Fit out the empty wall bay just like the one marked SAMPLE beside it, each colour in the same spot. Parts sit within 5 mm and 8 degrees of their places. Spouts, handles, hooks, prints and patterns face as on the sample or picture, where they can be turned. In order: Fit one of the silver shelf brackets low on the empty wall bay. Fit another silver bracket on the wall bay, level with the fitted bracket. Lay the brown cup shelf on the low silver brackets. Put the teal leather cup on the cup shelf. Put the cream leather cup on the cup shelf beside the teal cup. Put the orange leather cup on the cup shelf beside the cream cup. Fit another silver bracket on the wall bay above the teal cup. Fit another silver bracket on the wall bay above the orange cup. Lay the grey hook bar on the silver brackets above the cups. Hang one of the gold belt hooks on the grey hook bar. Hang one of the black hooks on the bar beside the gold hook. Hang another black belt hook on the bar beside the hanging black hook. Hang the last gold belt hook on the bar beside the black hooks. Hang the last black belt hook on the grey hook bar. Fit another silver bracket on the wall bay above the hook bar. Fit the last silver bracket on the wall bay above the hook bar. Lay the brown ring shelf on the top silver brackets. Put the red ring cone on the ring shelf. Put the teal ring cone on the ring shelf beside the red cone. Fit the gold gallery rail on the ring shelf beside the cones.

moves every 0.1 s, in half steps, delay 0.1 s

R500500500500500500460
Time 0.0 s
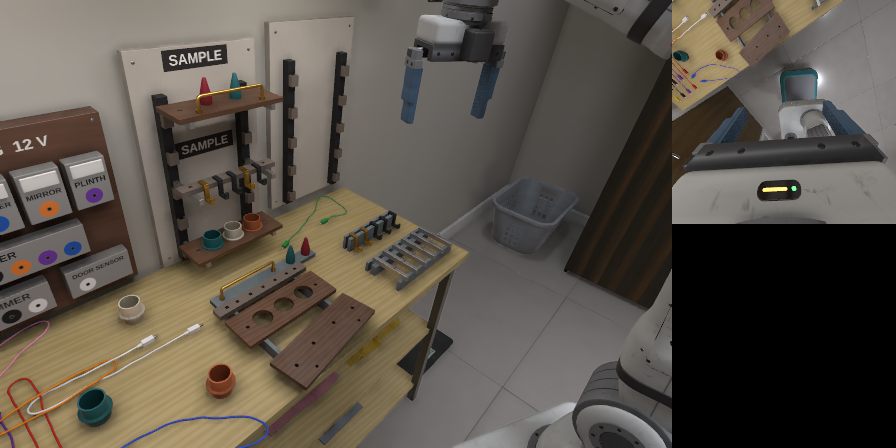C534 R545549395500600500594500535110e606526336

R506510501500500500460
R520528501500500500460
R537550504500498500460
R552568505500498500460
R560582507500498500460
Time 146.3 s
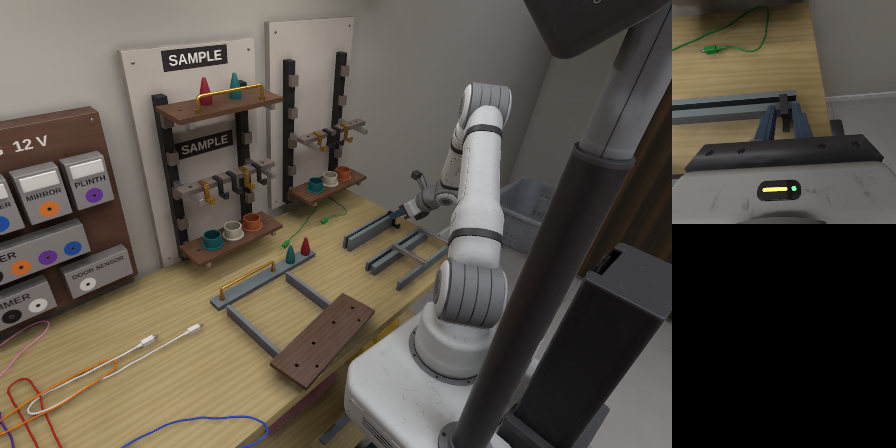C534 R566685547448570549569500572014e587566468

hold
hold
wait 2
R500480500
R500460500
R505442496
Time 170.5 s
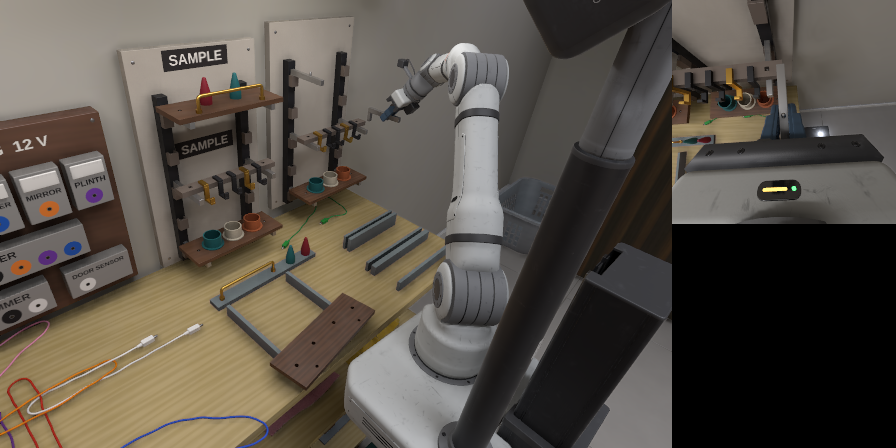C534 R549610570454577545570500572011e574549453

R501498498
R501488498e500490500
R500472500e502474501
R500456500e502460501
R500448500e500454500
R500446500e501454498
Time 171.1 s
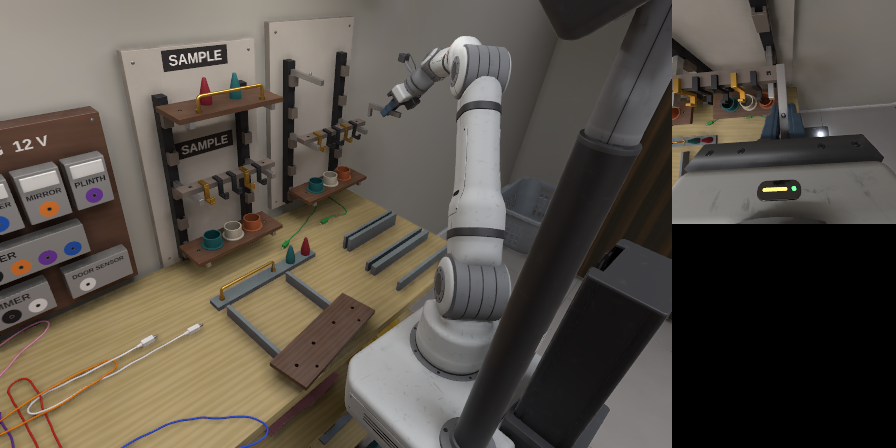C534 R549604570454577545570500572011e574542453

R500448500e500456500
R501456498e500458500
R501462498e502460501
R500472500e501462503
Re501476503
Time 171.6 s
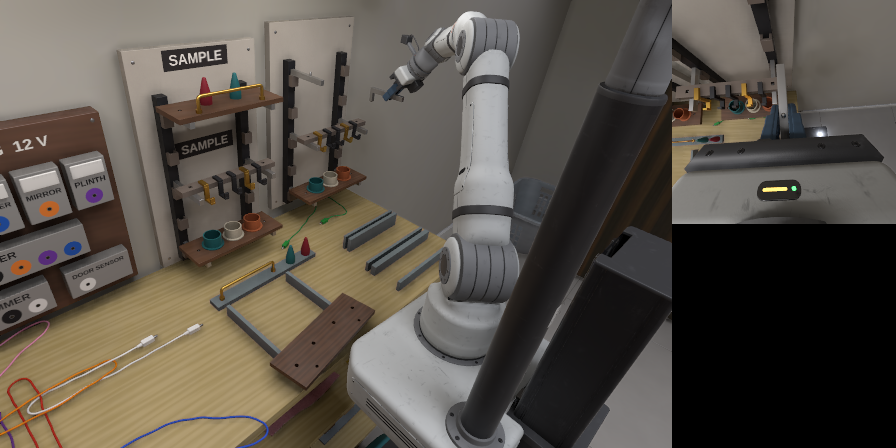C534 R549592570454577545570500572011e574531452

R500498500
hold
hold
hold
R488480505
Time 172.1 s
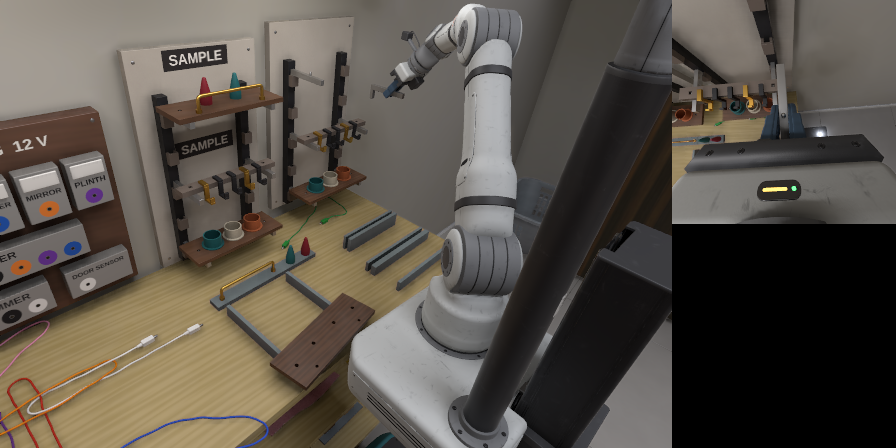C534 R549592570454577545570500572011e574530453

R474460511
R457436516
R447422519
R443418522
R445426523
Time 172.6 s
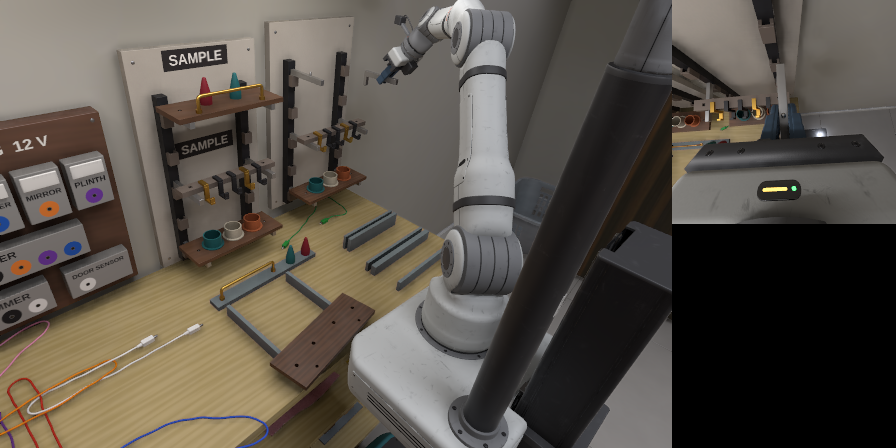C534 R540578574454577545570500572011e569532455

R450446525
R457466529
R462486532
R468496530
R479500518
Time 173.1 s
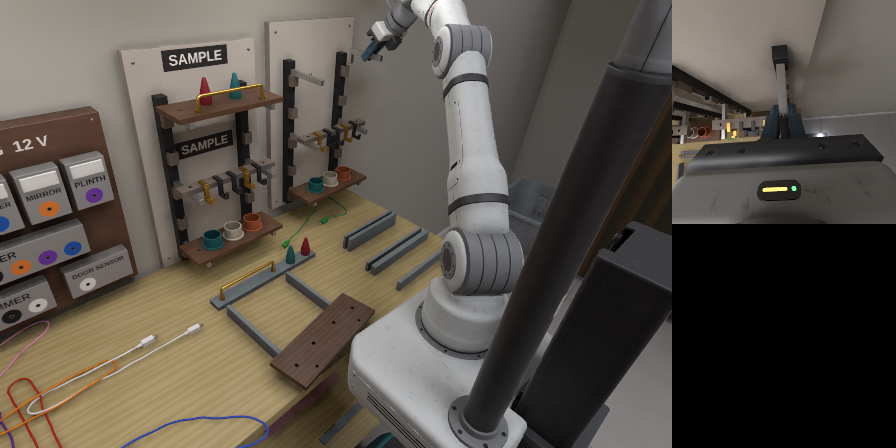C534 R529568581454577545570500572011e564542465

R492498507
hold
hold
hold
hold
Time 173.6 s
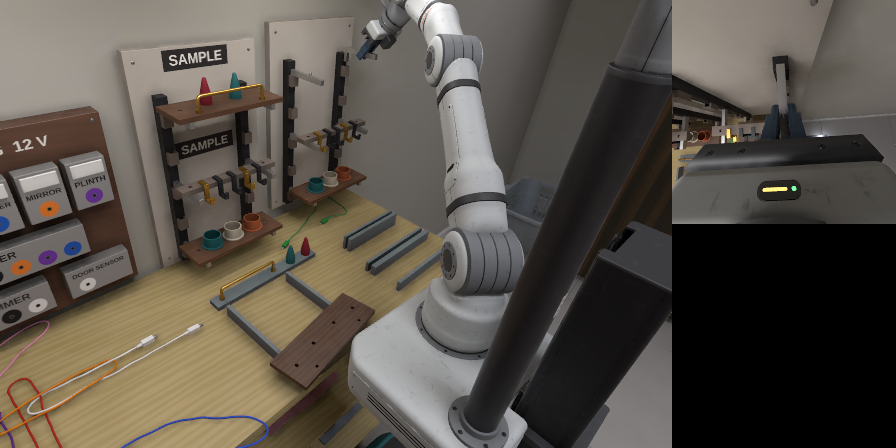C534 R527568582454577545570500572011e564544466

hold
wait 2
R497506501
R497512501
R497514501
R500514500
